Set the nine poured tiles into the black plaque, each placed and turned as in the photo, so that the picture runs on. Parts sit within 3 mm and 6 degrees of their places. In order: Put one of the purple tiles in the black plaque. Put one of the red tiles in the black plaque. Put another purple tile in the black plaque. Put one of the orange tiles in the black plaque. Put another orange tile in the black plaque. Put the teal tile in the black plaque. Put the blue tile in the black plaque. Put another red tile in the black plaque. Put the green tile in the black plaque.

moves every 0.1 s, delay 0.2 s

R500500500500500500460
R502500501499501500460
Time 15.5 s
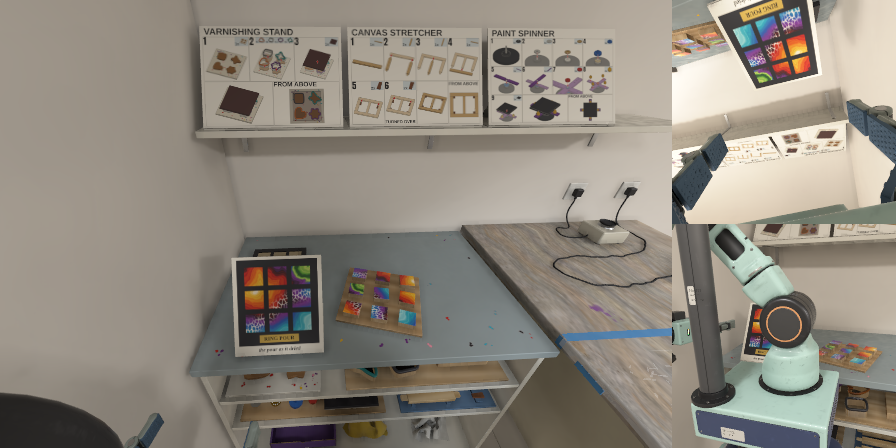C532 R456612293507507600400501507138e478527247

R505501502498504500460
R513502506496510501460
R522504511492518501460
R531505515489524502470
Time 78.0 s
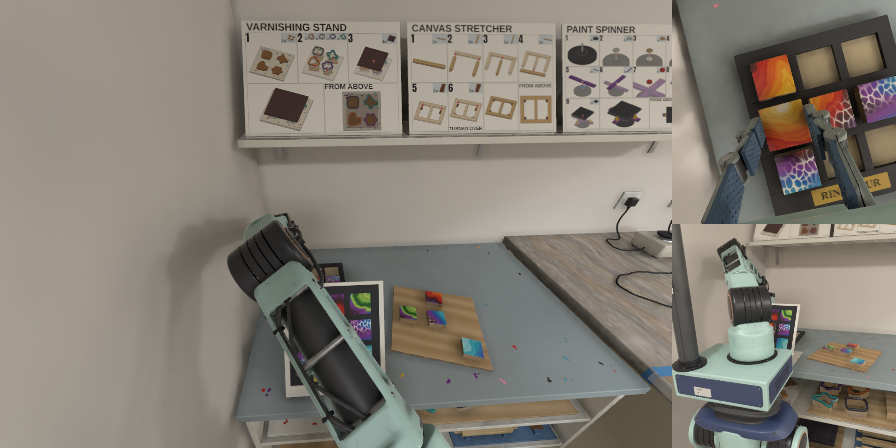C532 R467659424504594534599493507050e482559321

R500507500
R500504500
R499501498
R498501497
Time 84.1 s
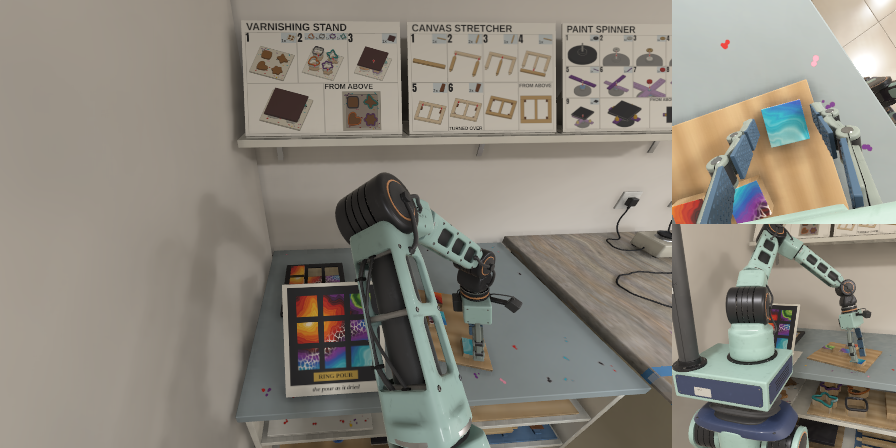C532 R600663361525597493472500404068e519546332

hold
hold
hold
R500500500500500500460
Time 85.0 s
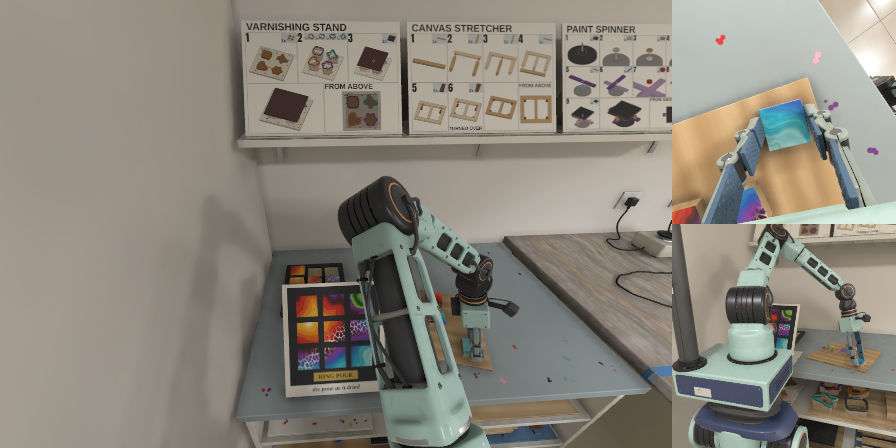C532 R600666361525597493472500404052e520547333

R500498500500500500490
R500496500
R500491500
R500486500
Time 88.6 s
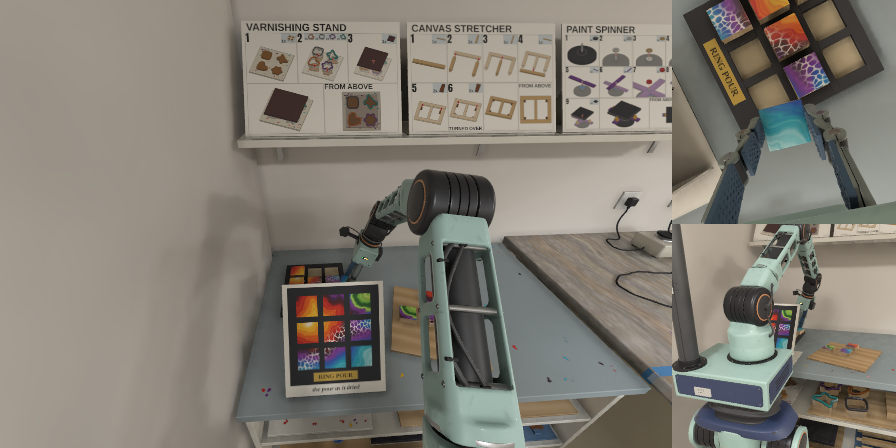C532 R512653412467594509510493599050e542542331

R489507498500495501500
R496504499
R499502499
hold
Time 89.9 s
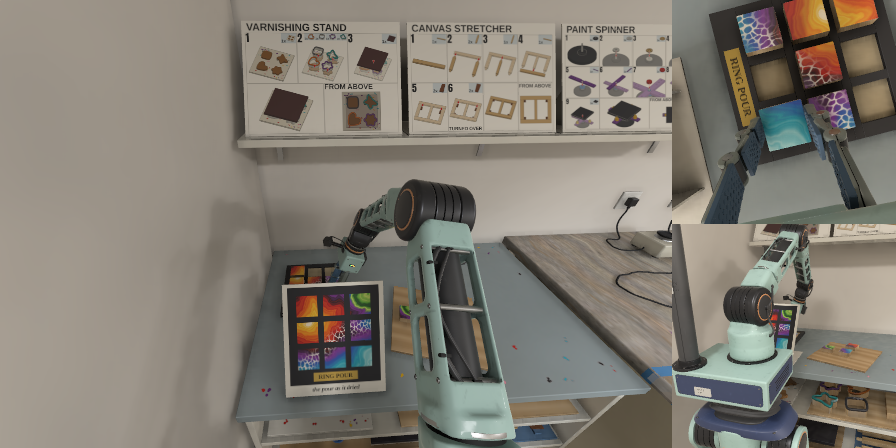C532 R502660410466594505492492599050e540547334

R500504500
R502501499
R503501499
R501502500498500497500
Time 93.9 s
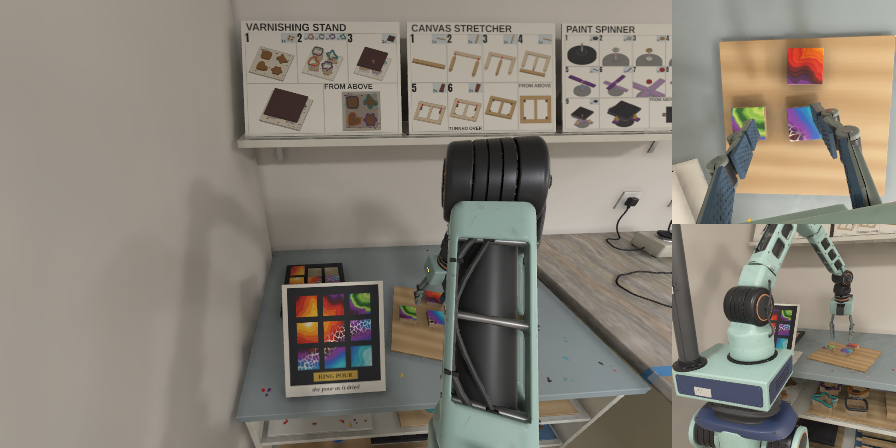C532 R579652389500597523600500500068e545527316

R507505495499504499500
R502503499
R500501500500500500500
hold
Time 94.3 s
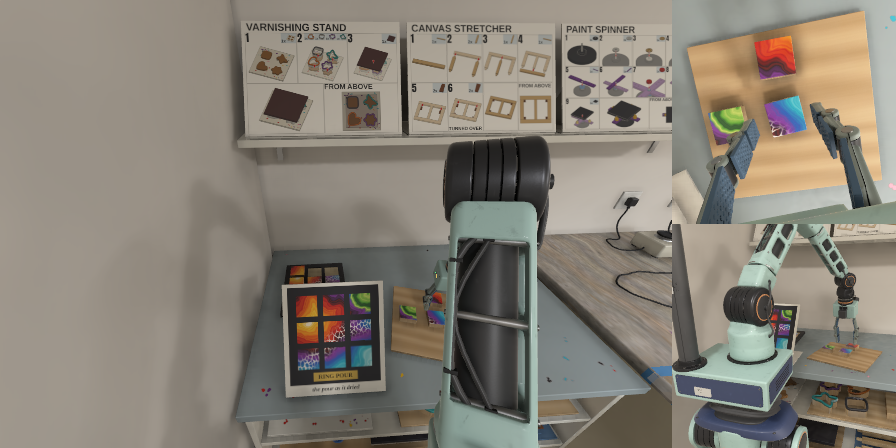C532 R584654386503597522599500488068e546527316

hold
hold
R500504501
R500509501
R500515502
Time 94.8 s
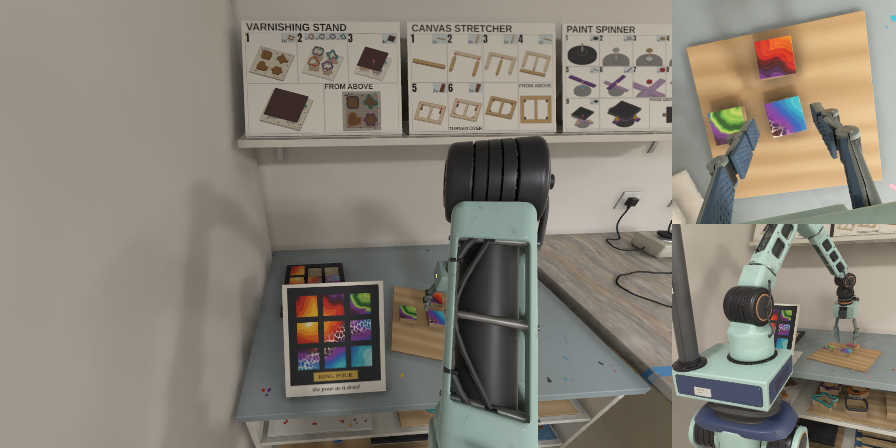C532 R584654386503597522599500488068e546527316

R500519502
R500520501
R500517500
R501510499500500499500
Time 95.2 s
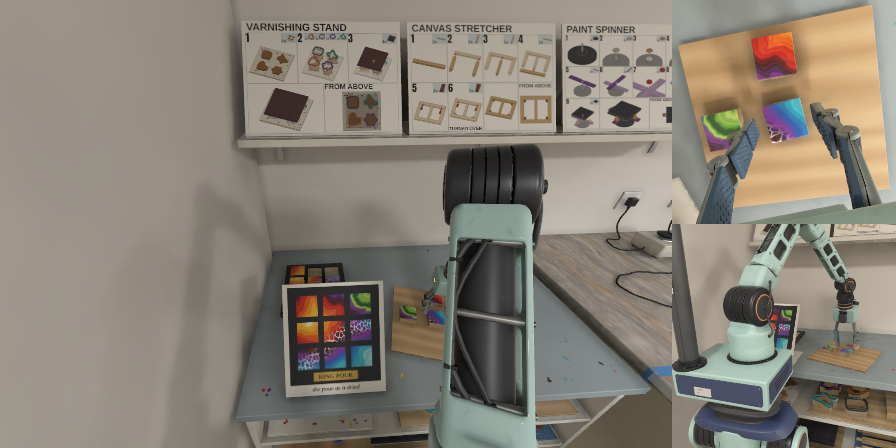C532 R584660387503597522599500488068e548530319

R500504500
hold
R500501500
hold
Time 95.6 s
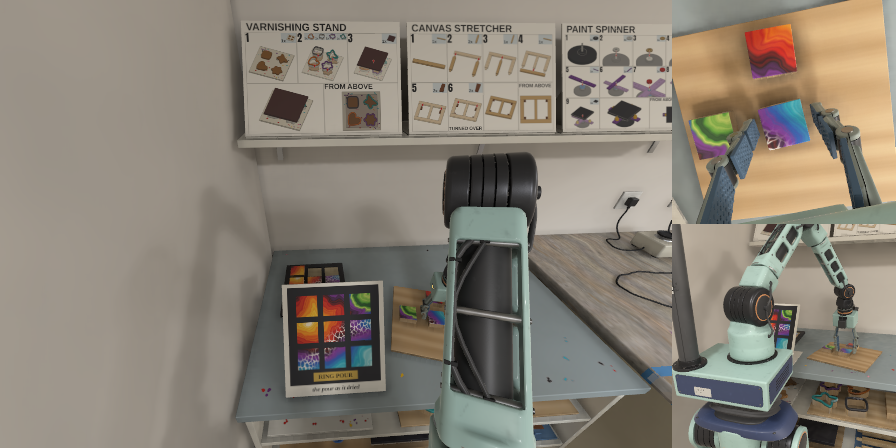C532 R584665387503597522599499488068e549533322

hold
R500500500500500500460
R500500500500500500460
R500500500500500500460
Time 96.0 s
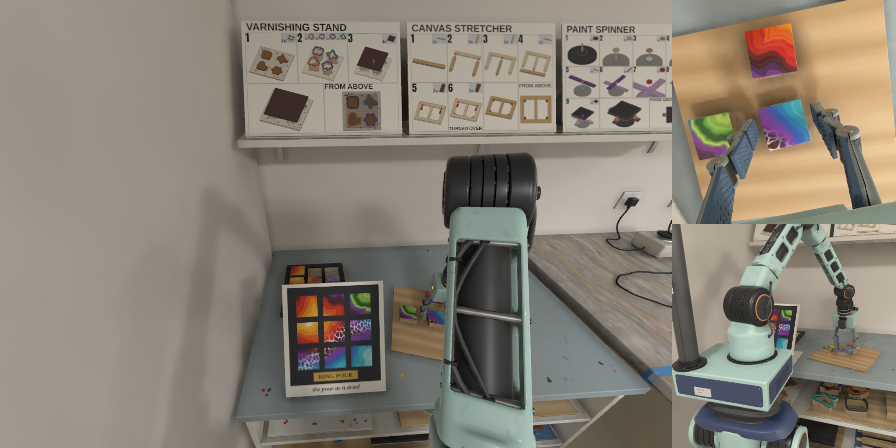C532 R584665387504597522599499488068e549533322

R500500500500500500460
R500500500500500500460
R500500500500500500490
R500499500500500500490
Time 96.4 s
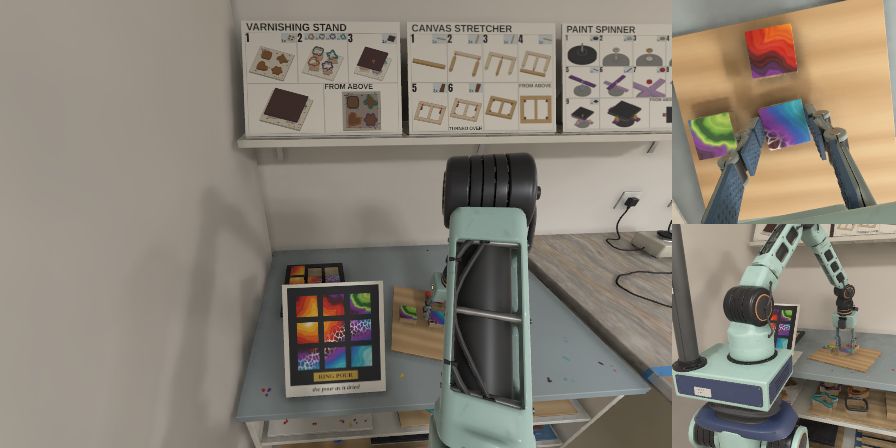C532 R584665387504597522599499488051e549533322

R500497500500500500490
R500494500
R500488500e494495496
R499484502e491493495
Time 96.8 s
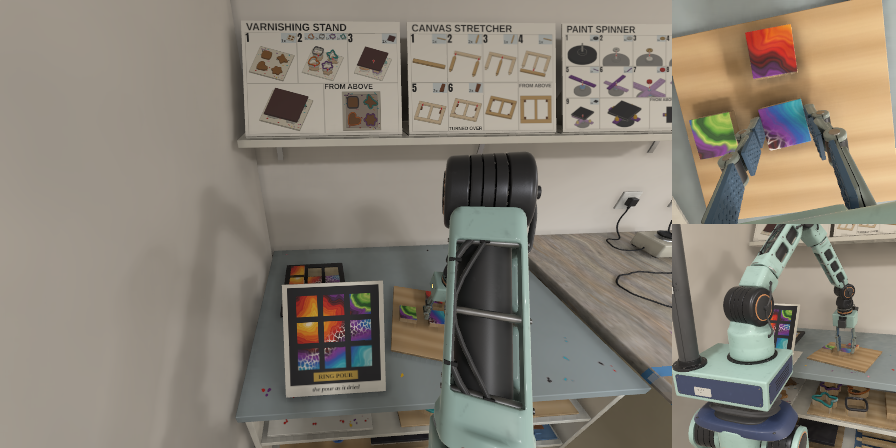C532 R584665387503597522599499488050e549532321

R495483509500503500500
R490485519500506500500
R482487530501509500500
R474488538501513500500
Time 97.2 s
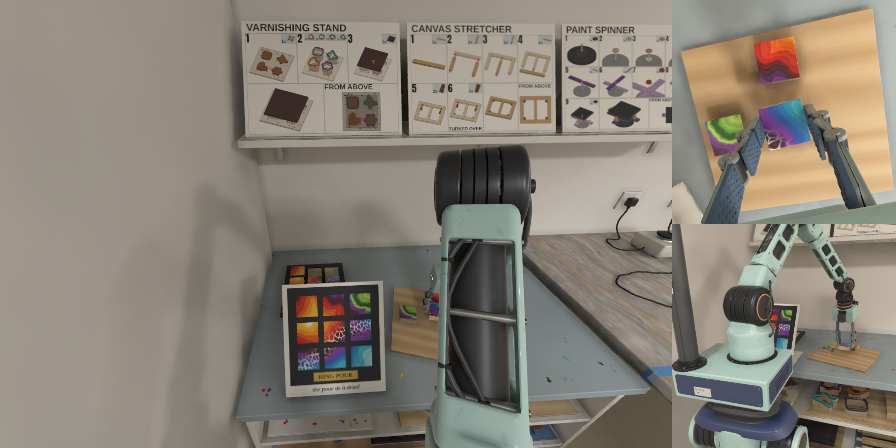C532 R582658389504597522599500485050e545530320

R466490539501516501500
R459491538502518501500
R454493530502520500500
R448494523503521500500
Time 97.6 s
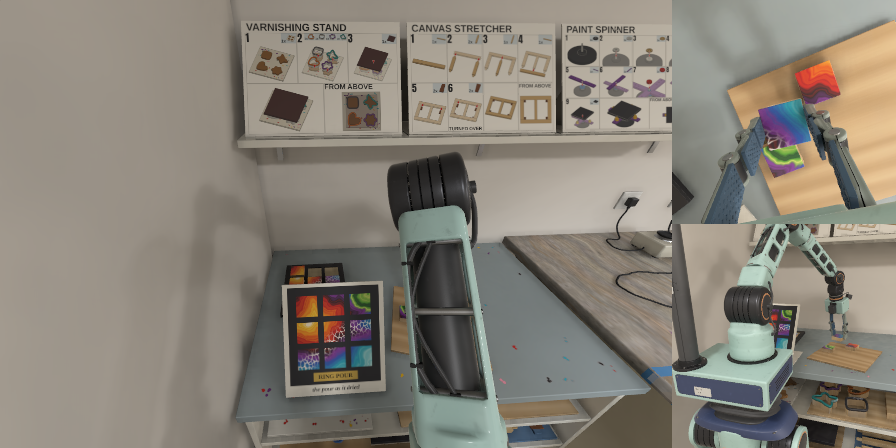C532 R570653405507597522594501465050e533535325

R446496514503521500500
R445497507502522500500
R443497501502522500500
R443498496502521500500e452514487
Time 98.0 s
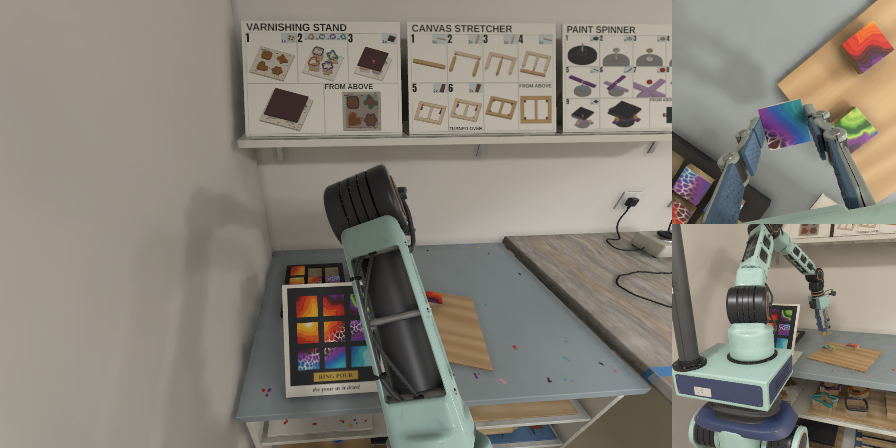C532 R547651413514597522578503437050e514540326

R445500493502520500500
R444501492502520500500
R445502491501521499500
R445503492501521499500
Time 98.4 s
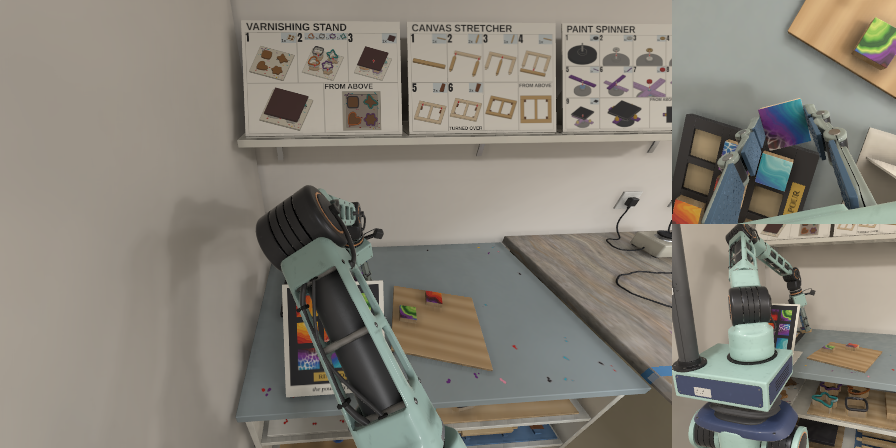C532 R522650411521596519554505416050e494546321

R446504494502520500500
R451506497502518500500
R459508500501515500500
R466509503500513500500
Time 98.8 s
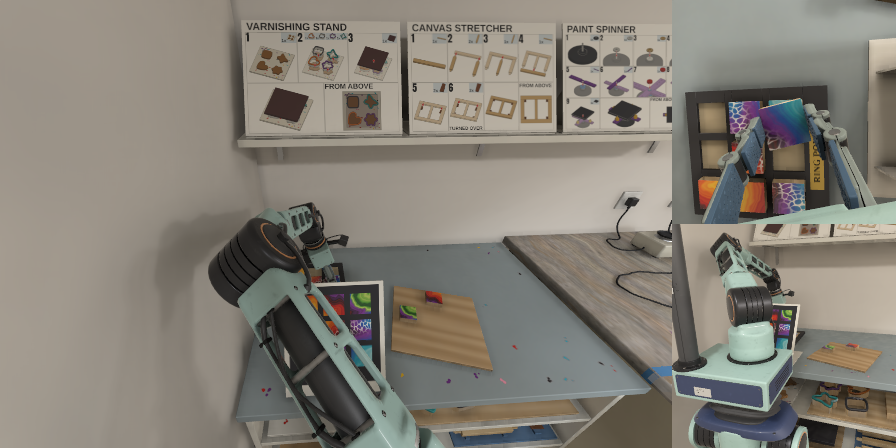C532 R498651408527595514527506404050e479555316

R477509504501509500500
R487509503501506501500
R494506501
R498503500
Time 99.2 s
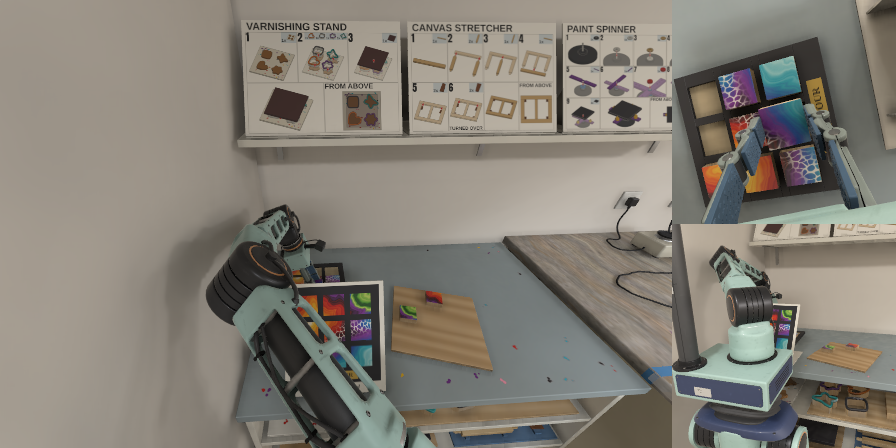C532 R485655409530595510510507401050e474566317

R499501500
hold
hold
hold
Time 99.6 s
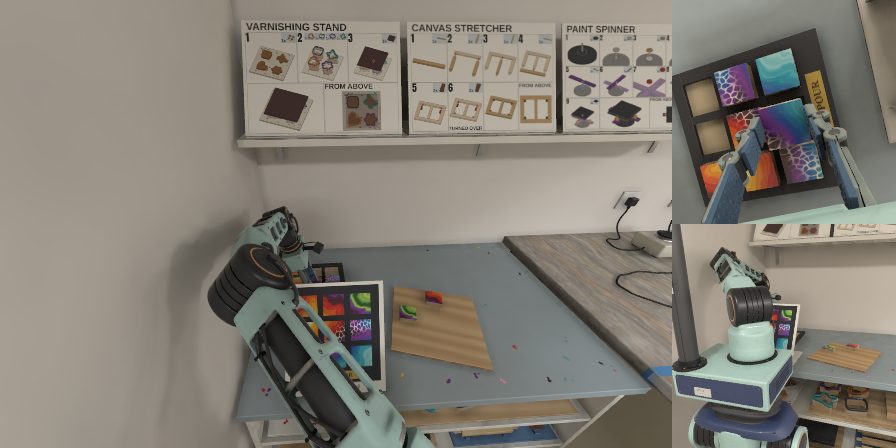C532 R484656409529595510508507401050e474567318

R501501500500500499500
R502504499
R503509499
R503511499499500500500
R502512499
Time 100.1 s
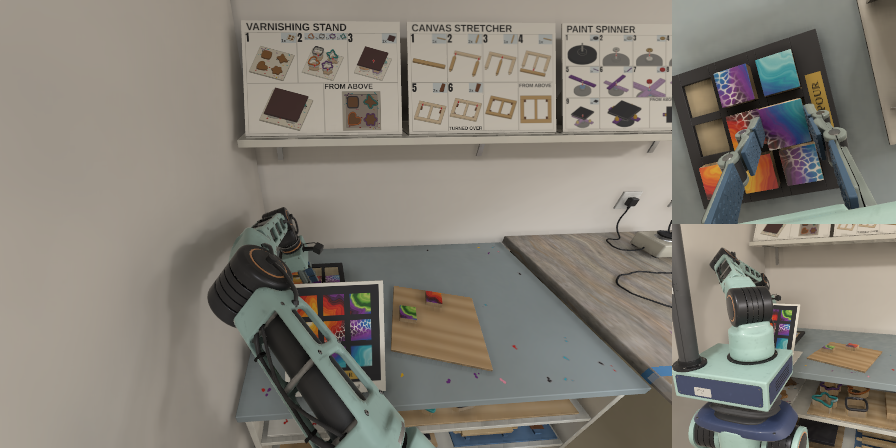C532 R484657409530595510508507401050e474568318

R500511500
R500508500
R500504500
R498501499
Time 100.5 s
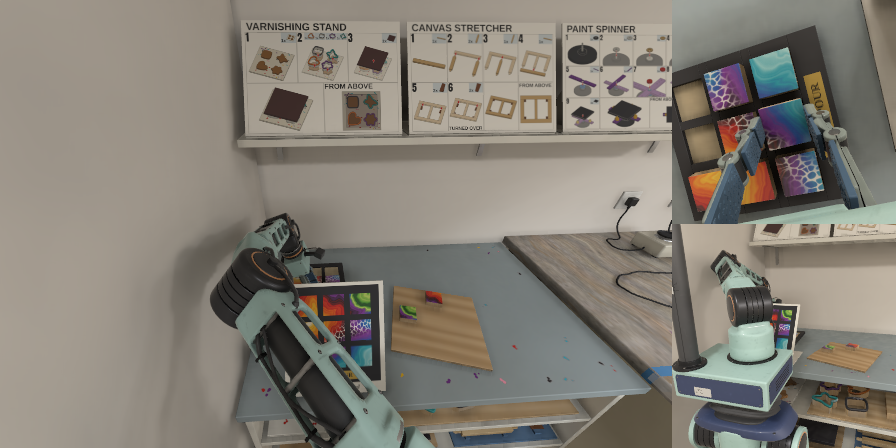C532 R485662409530595509508506401050e474570319

R497501498
R498502499497500502500
R501504501495500504500
R502505502494500505500
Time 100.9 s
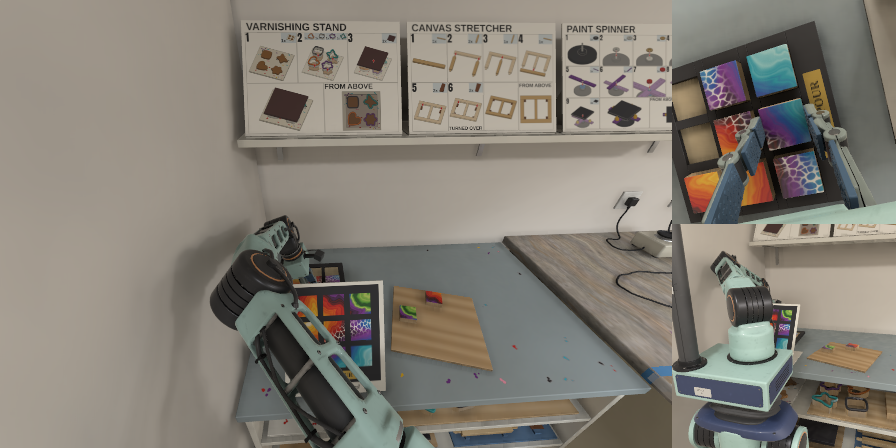C532 R485663408530595509508507401050e473571319

R502504502496500504500
R501503501498500503500
hold
hold
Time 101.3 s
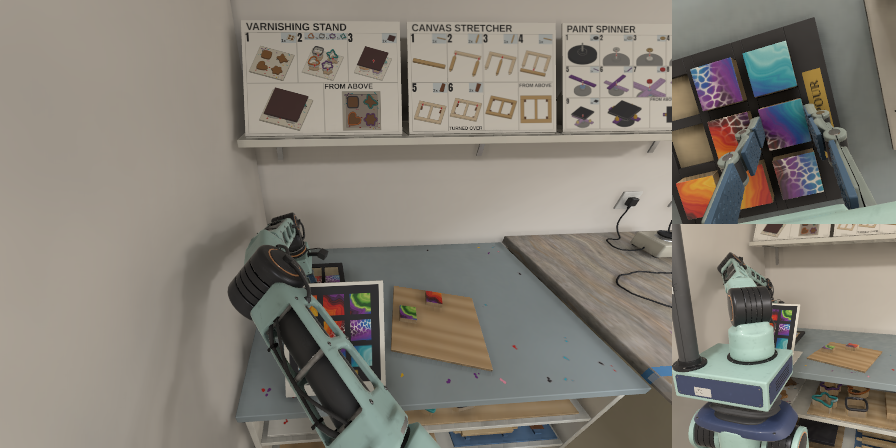C532 R485665409524597501508499400050e478572324

R500501500500500499510
R500501500500500499505
hold
hold
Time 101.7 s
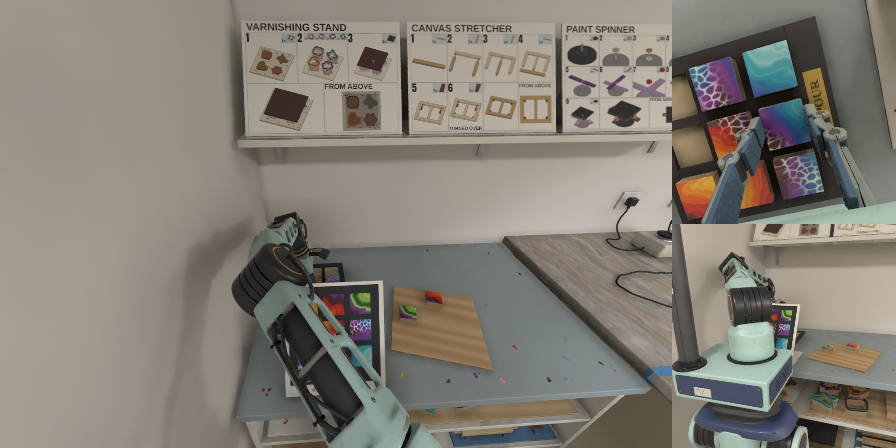C532 R485665409523597501508499400050e479572325

hold
R500499500
R500497500
R500492500
R501487500500501500512
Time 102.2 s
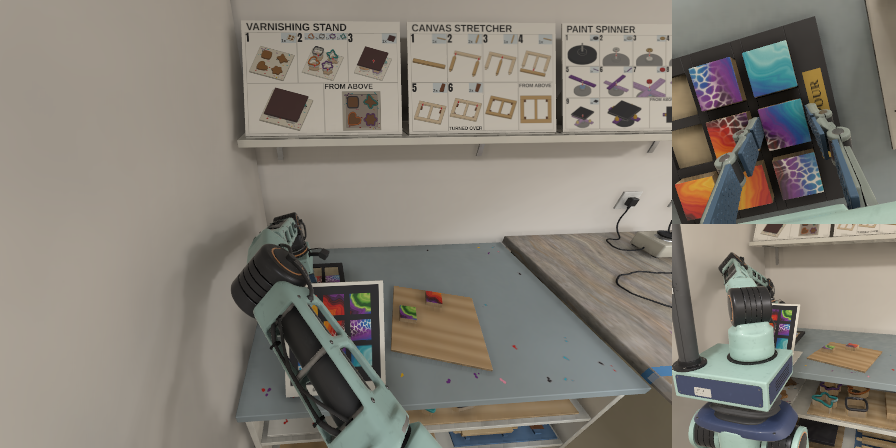C532 R485665409523597501508499400056e479572325

R507484500500504500500
R516484501500508500500e504495501
R529486501500515500500
R540487500500521500500
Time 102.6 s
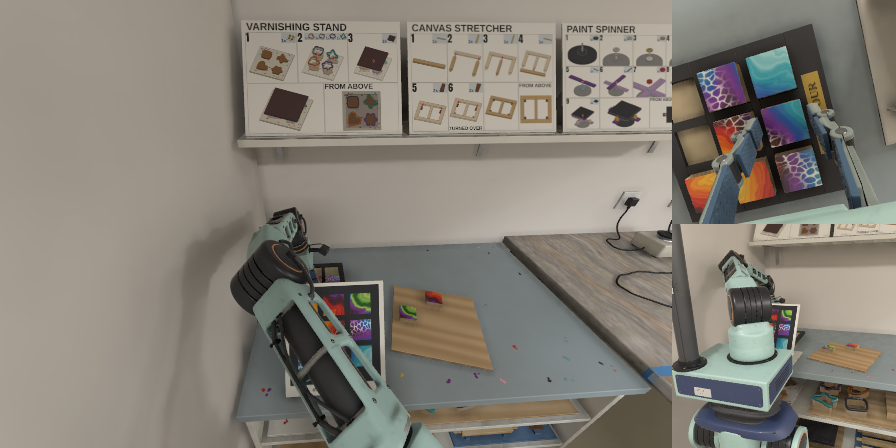C532 R486660409523597501506499400065e480569324

R550489500500526500500
R555490501500529500500
R556493500500530500500
R557494500500530500500
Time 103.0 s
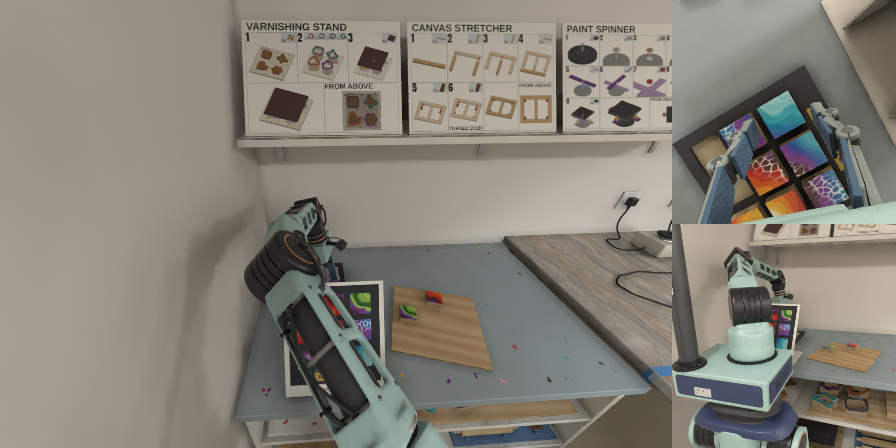C532 R503654409523597494476500403068e485567328

R556495500500529500500
R556496500500529500500e531507518
R557498500500530500500
R556499500501529500500
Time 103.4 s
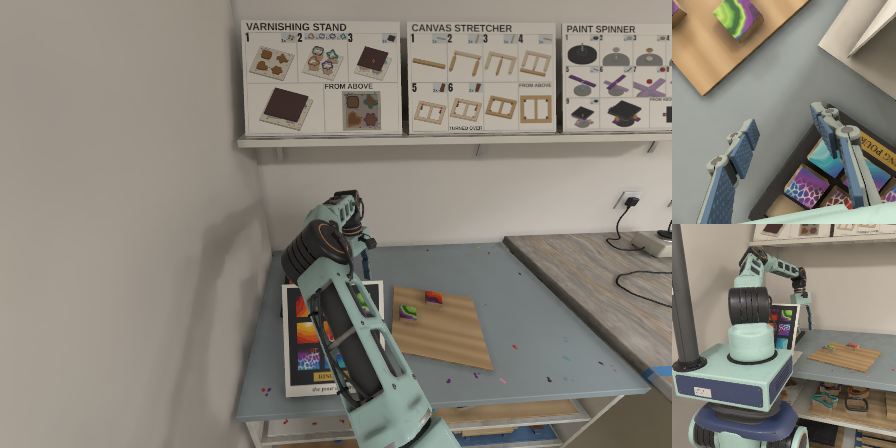C532 R527651409517597485436499423068e498567335

R556499500501529499500
R556499500500529499500
R557500500500530500500
R557502499501529500500
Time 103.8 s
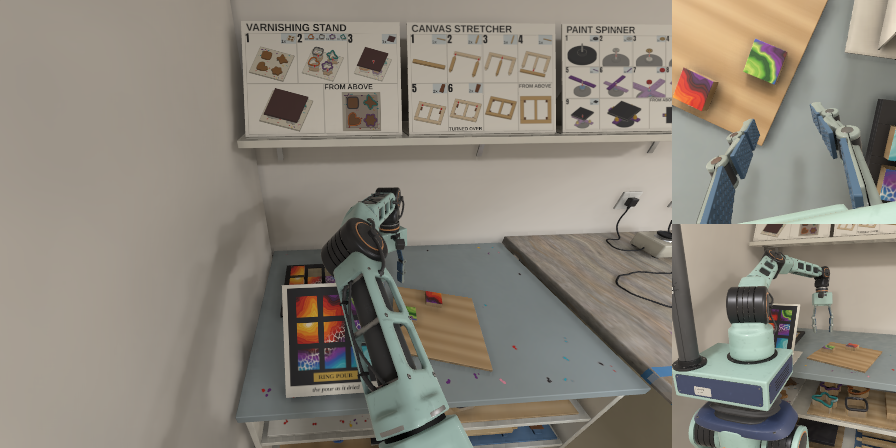C532 R552651409509597479409500459068e515571343

R551503499501526500500
R545504499500523500500
R535506500500518500500
R525506500501513500500
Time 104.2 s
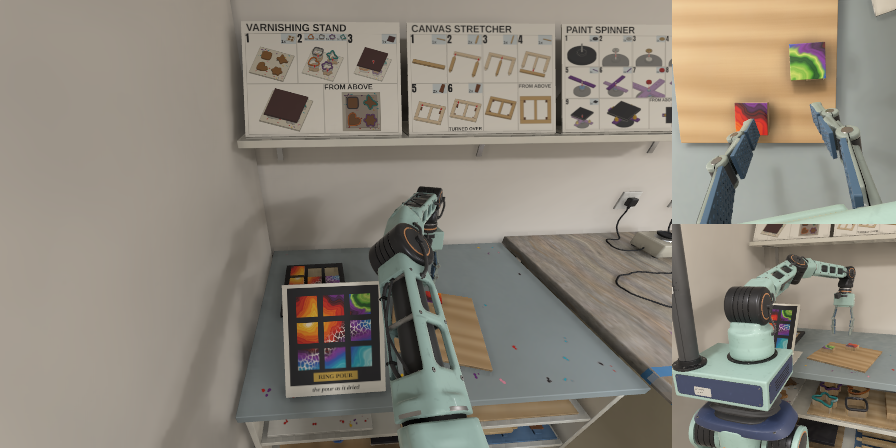C532 R574651409501597477400500497068e537577347

R513505500501507500500
R505503501
R501502501500501500500
hold
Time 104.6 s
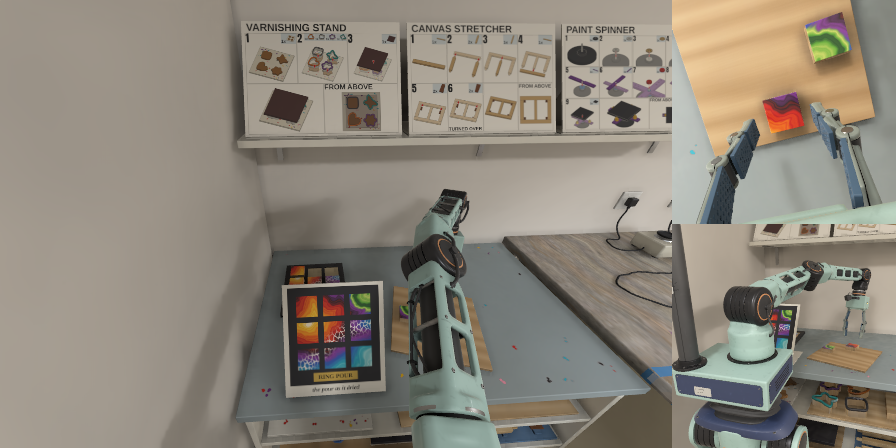C532 R588653409495597478402500522068e551582346

hold
hold
R500503498
R500508496501500499500
